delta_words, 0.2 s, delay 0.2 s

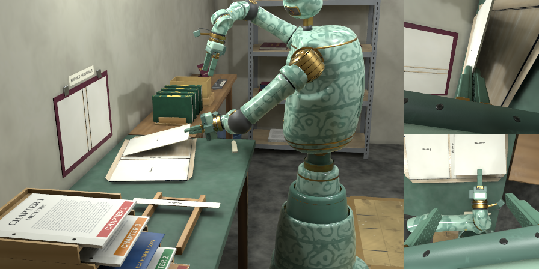R 13 409 2093, -30 95 -6, -18 0 98, 110. L -82 679 2111, -97 24 2, 24 97 -1, 2. Base. Camera 749, -1 31 95, 100 3 0

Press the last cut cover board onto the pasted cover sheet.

R right 0 L left 1 down 1 tipaway 0 open 34 B500500500
